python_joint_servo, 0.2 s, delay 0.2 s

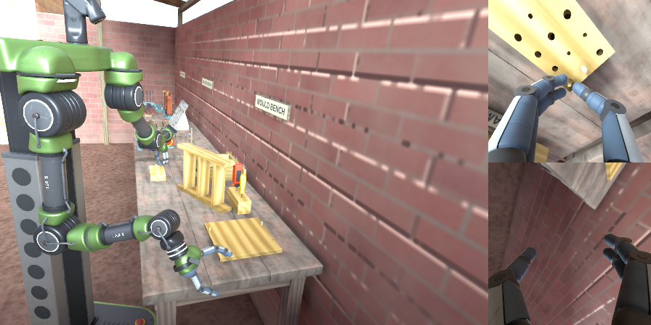R joints 3 -10 120 -11 -78 -48, 555 -218 115, 81 30 -50, 17 69 70, 104, tips 0 -61 145, 12 60 147, -12 60 147. L joints 90 42 48 -36 -72 -114, 23 879 56, 0 0 -100, -87 50 0, 8, tips 0 13 145, 12 -12 147, -12 -12 146. Torso joints 588. Base. Camera 626 -1017 745, -3 95 -31, 99 6 8
right.servo_j([0.057, -0.178, 2.097, -0.188, -1.360, -0.843])
right.gripper.move(0.104)
right.move_thumb(0.000, -0.061, 0.145)
right.move_index(0.012, 0.060, 0.147)
right.move_middle(-0.012, 0.060, 0.147)
left.servo_j([1.566, 0.733, 0.845, -0.626, -1.253, -1.984])
left.gripper.move(0.008)
left.move_thumb(0.000, 0.013, 0.145)
left.move_index(0.012, -0.012, 0.147)
left.move_middle(-0.012, -0.012, 0.146)
torso.move(0.588)
base.move(0.000, 0.000, 0.000)

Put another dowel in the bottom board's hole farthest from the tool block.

right.servo_j([0.056, -0.178, 2.098, -0.189, -1.360, -0.842])
right.move_thumb(0.000, -0.061, 0.146)
left.servo_j([1.566, 0.734, 0.840, -0.627, -1.249, -1.981])
left.gripper.move(0.000)
left.move_thumb(0.000, 0.009, 0.145)
left.move_index(0.012, -0.007, 0.147)
left.move_middle(-0.012, -0.008, 0.146)
